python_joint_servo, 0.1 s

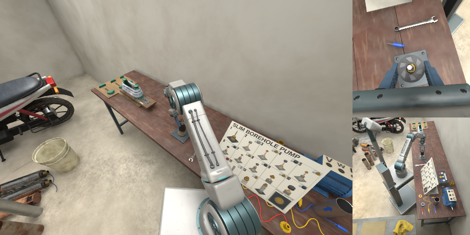R joints -25 58 -8 69 -7 81 -23, 579 150 133, -36 -37 -86, -72 70 0, 51. Torso joints 602. Base. Camera 3 155 793, 68 4 -73, 6 -100 0
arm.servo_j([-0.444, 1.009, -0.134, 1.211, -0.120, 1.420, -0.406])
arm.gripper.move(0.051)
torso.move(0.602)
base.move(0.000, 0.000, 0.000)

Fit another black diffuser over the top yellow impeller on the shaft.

arm.servo_j([-0.445, 1.008, -0.134, 1.212, -0.120, 1.419, -0.406])
arm.gripper.move(0.067)
